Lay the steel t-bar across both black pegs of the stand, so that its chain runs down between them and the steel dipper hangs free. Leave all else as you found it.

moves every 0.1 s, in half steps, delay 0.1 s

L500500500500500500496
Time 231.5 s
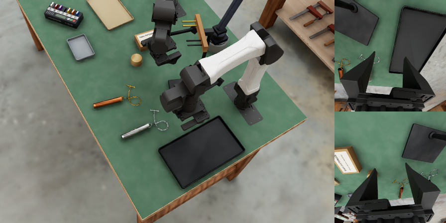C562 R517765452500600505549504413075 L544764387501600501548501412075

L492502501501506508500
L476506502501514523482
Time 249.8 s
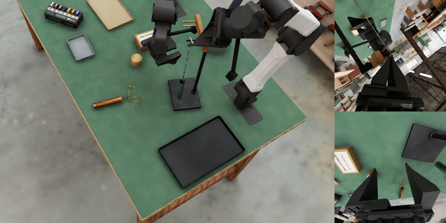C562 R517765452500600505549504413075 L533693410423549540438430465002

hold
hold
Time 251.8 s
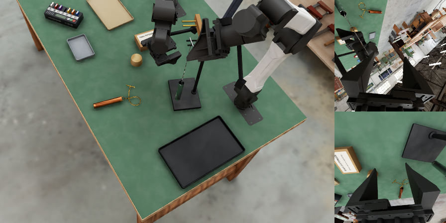C562 R517765452500600505549504413075 L530695392417554514446430452074

L492520474
hold
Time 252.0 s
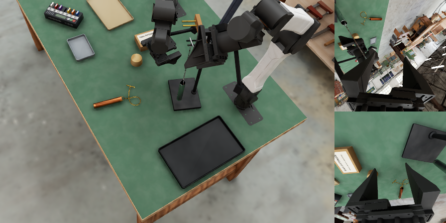C562 R517765452500600505549504413075 L530697390418556513445430455074

hold
hold
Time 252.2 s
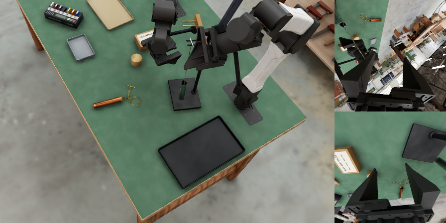C562 R517765452500600505549504413075 L530697389418556513445430455074

hold
hold
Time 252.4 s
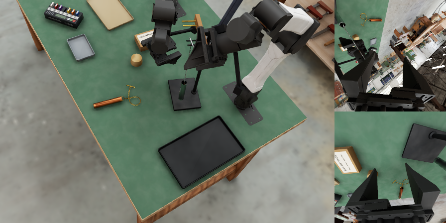C562 R517765452500600505549504413075 L530697389418556513445430455074

hold
hold
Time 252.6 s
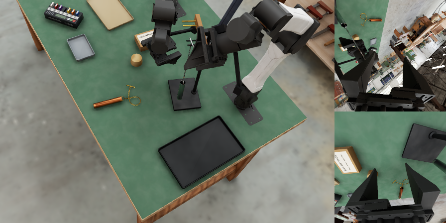C562 R517765452500600505549504413075 L530697389418556513445430455074

hold
hold
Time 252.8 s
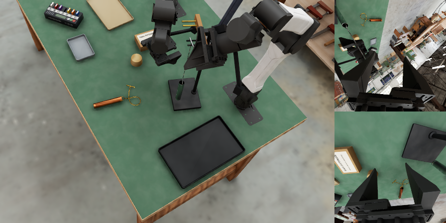C562 R517765452500600505549504413075 L530697389418556513445430455074

hold
hold
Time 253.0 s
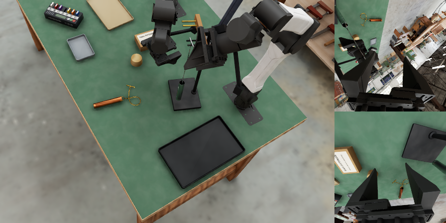C562 R517765452500600505549504413075 L530697389418556513445430455074

hold
hold
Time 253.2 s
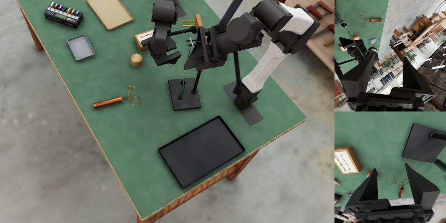C562 R517765452500600505549504413075 L530697389418556513445430455074

hold
hold
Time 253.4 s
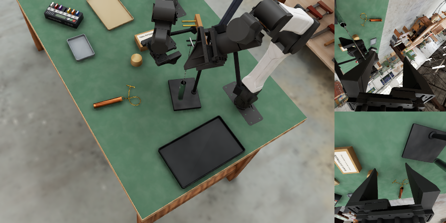C562 R517765452500600505549504413075 L530697389418556513445430455074

hold
hold
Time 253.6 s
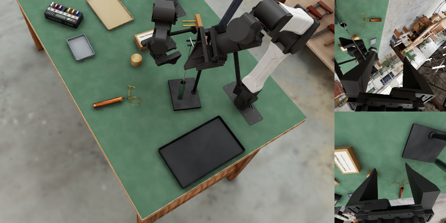C562 R517765452500600505549504413075 L530697389418556513445430455074

hold
hold
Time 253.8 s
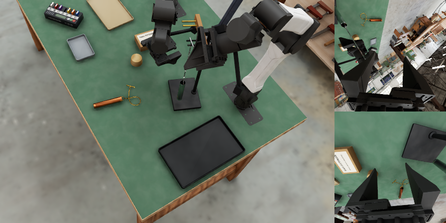C562 R517765452500600505549504413075 L530697389418556513445430455074

hold
hold
hold
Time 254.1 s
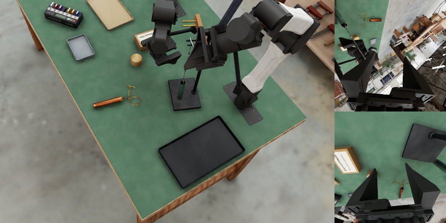C562 R517765452500600505549504413075 L530697389418556513445430455074

hold
hold
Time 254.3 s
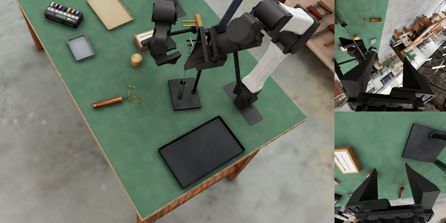C562 R517765452500600505549504413075 L530697389418556513445430455074

hold
hold
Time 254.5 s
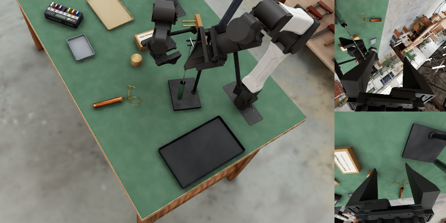C562 R517765452500600505549504413075 L530697389418556513445430455074

hold
hold
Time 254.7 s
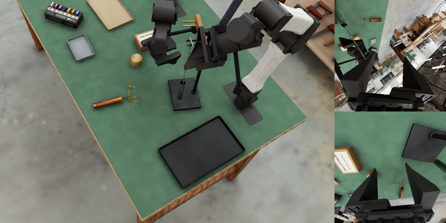C562 R517765452500600505549504413075 L530697389418556513445430455074

done
